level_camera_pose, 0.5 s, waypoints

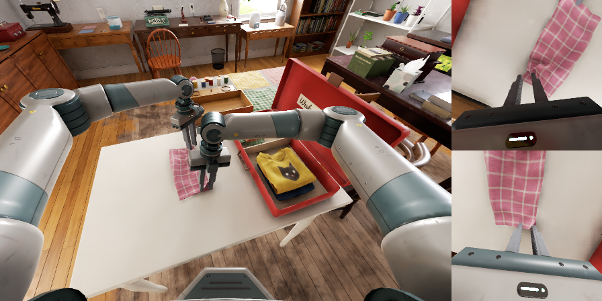R -73 559 320, -15 98 -14, 94 19 29, 24. L -154 554 530, 1 99 -14, -52 -11 -85, 24. Base. Head 0 48. Camera 581, 0 75 67, 100 0 0
R482640330485598486594519529024 L462638382501599486448489415024 B500500500 E500500

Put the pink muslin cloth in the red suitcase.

R482631330492599492595510529029 L461631382501599486442489419029
